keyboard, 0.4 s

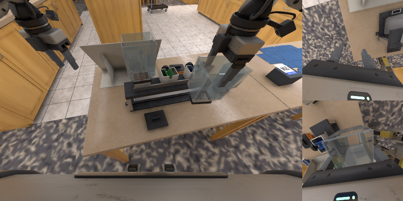R 214 221 275, 0 100 0, 6 0 -100, 96. L -330 241 346, 0 100 0, 98 0 -22, 56. Base. Head 0 54. Camera 1292, 0 81 58, 100 0 0

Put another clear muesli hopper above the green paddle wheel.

R> a18 r72 w16 q3 x12
